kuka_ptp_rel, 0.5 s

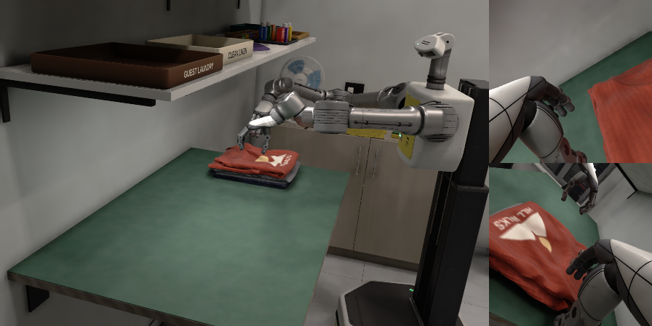R joints 47 60 -30 94 98 -68 -43, 695 -301 129, 16 10 -98, 29 95 14, 67, tips 12 9 134, 25 92 136, 6 92 135, -12 93 131. L joints 86 42 -87 109 43 -75 95, 702 25 159, 13 0 -99, -99 2 -13, 67, tips 12 -9 134, 25 -92 135, 7 -93 135, -11 -93 132. Torso joints 661. Base. Camera 618 1802 720, 6 -94 -33, -99 -9 6

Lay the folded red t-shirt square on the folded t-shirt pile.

R: PTP_REL {A1 -4.47, A2 5.09, A3 0.06, A4 13.14, A5 -8.26, A6 6.25, A7 25.20}
R: GRIP(68.6)
R: SET_thumb({thumb_x -0.1, thumb_y -0.8, thumb_z -1.0})
R: SET_index({index_x 0.1, index_y 1.6, index_z -1.0})
L: PTP_REL {A1 -0.43, A2 4.36, A3 1.04, A4 7.94, A5 -0.68, A6 -1.22, A7 0.09}
L: GRIP(68.3)
L: SET_middle({middle_x 0.1, middle_y -1.5, middle_z -0.1})
